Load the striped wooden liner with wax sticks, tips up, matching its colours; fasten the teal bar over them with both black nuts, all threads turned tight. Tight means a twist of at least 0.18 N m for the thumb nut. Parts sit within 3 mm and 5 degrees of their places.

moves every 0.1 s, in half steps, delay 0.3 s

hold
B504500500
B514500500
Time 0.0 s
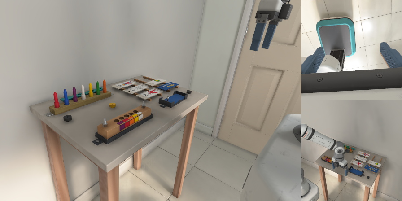C524 R588513394501600499571500570110e592404316

B523500500
B526500500
B520500500
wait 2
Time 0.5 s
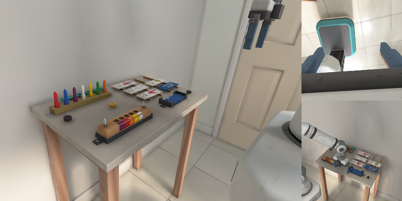C524 R582514399501600499571500570110e587404322

hold
hold
R484504503500496500460
R470508501500490500460
R441516502500480500460
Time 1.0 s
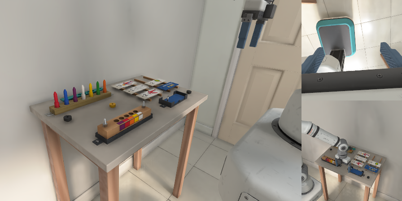C524 R581513401501600499571500570110e585404323

R418524505500474500460
R399530506500468500460
R393532505500466500460
R389532504500464502460
R389532504500464502460
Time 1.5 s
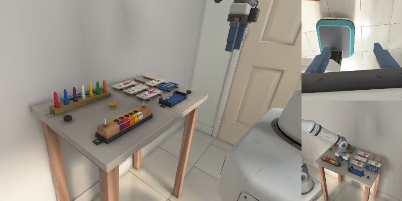C524 R565518402501600499558500582075e583405330

R387532506500464502468
R387532506500464502500
R389532506500464502500
R389532506500464502500
R389532506500464502500
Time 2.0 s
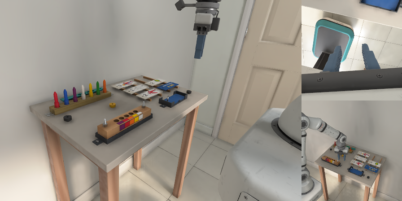C524 R538526403501600500530500595030e573407342

R387532506500462502500
R389532506500462502500
R389532506500464500500
R389532506500464500500
R389532504500464502500
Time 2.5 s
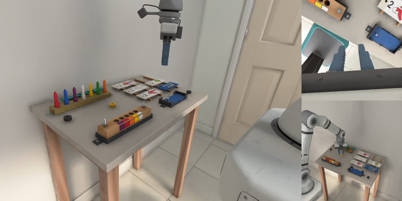C524 R507535405501600500495500600025e556414353

R389532506500464502500
R391532505500464502500
R389532506500464502500
R391532505500464502500
R391532505500464502500
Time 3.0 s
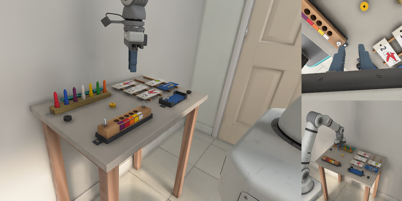C524 R482542406501600500467500594025e537426360

R391532505500464502500
R389530506500464502500
R391530505500464500500
R397530504500466500500
R409528504500470502500
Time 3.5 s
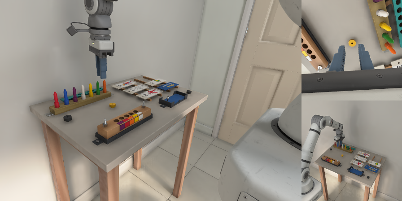C524 R454550408501600500439500579025e520442364

R431520502500478502500
R454512502500486502500
R478506502
hold
R500498500
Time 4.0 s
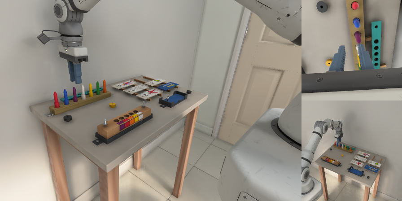C524 R434556409501600500423501563025e507461366

hold
R500500500500498500500
hold
R500498500500500500500
R500504500
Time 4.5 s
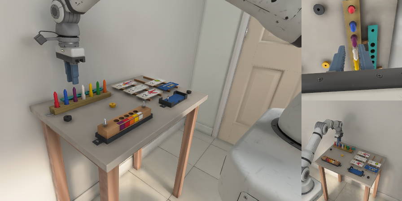C524 R433557409500600500422500562025e507462366

R499514504
R499528508
R498540511
R499548508
R499548504
R500542502
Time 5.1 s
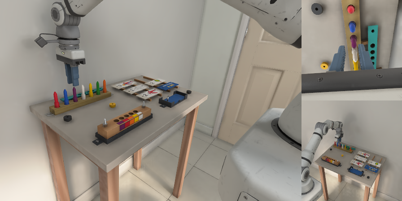C524 R432561410500600500422500562025e505465368

R500532500
R500520500
R500508500
hold
R500500500500500502484
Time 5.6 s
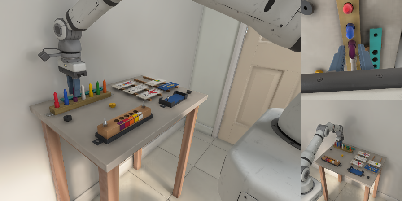C524 R432571411500600500422500562025e504471369

hold
R502498500500500500500
hold
hold
R500500500
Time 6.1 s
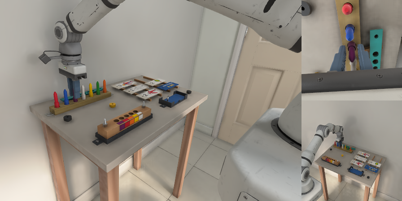C524 R432572411500600500422500562014e504471369

R500498500500500500497
R500486500
R502468498
R507442493
R519426482
R542436464
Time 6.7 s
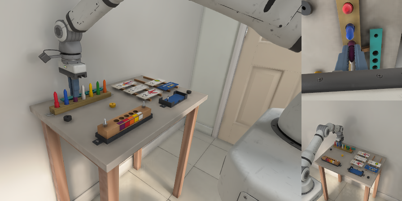C524 R432569411500600500422500562011e504469369

R567460443
R583484428
R586494426
R588500425
R588500425
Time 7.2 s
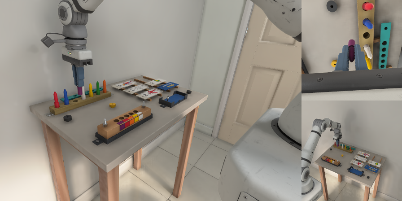C524 R444557400499600500422499562011e513448362

R588502425
R586506426
R581512431
R574516438
R555514454
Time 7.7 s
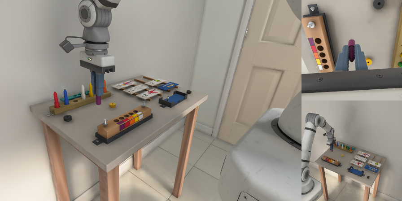C524 R466557381499600500422499562011e524431352

R536510471
R516506487
hold
hold
R500500500
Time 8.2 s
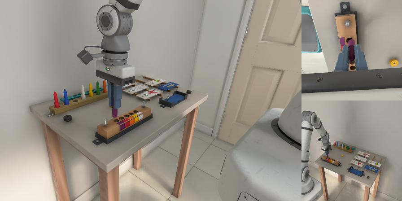C524 R479560371500600500422500562011e529426348

hold
R502504500
R502512502
R502524502
R500534500
R500536500
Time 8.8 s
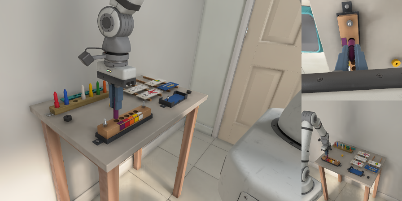C524 R479561371500600500422500562011e528427348

R500532500
R500522500
hold
R500502500
hold
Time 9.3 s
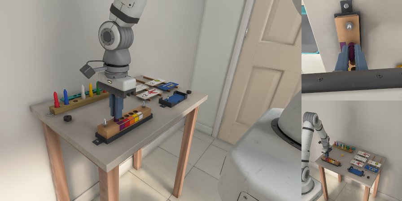C524 R479569371500600500422500562011e523431350

hold
R500500500500498500514
hold
hold
hold
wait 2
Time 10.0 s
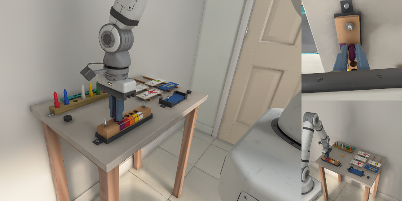C524 R479570371500600500421500562025e523432350

R500494500
R500482500
R500460500
R498438500
R483430507
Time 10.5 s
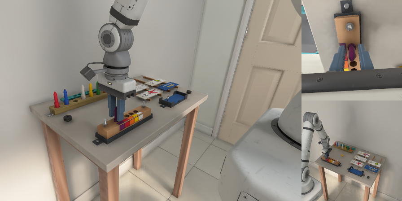C524 R479567371500600500421500562025e524431350

R455442520
R428466531
R411492538
R406508541
R404512542
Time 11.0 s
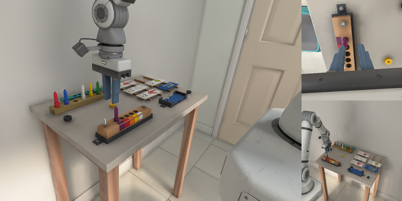C524 R469554375500600500421500562025e528427348

R404512542
R404512542
R404512542
R404512542
R408510541
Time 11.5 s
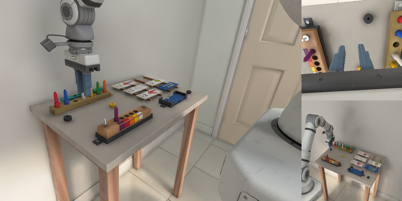C524 R447557385500600500421500562025e514442354

R413510538
R430506531
R451504521
R472500513
hold
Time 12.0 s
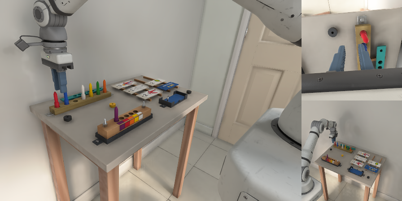C524 R424560395501600500421501562025e502464359

R496500501
hold
hold
R500510500
R500524500
R500540500
